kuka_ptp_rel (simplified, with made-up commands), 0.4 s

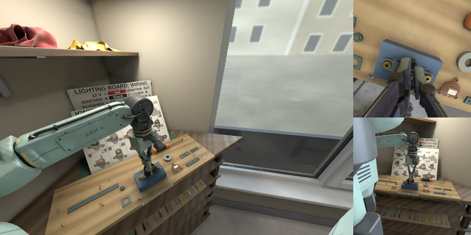R joints -49 110 68 119 -117 -98 -102, 591 -107 101, 2 0 -100, 44 -90 1, 4. Torso joints 586. Base. Camera 236 -44 484, 77 -43 -47, -48 -87 0

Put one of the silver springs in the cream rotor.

PTP_REL {A1 1.07, A2 0.54, A3 0.73, A4 -1.25, A5 -0.67, A6 -1.11, A7 0.18}
GRIP(4.2)
